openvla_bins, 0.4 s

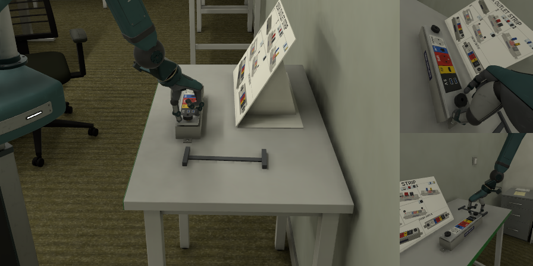R -31 -51 1378, 2 87 49, 83 -29 48, 26, tips 15 18 124, 15 75 125, 6 43 74. Base. Camera 1536, -2 -88 -48

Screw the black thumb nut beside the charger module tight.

126 128 129 91 86 60 70 128 128 128 128 128 128 128 128 128 128 128 128
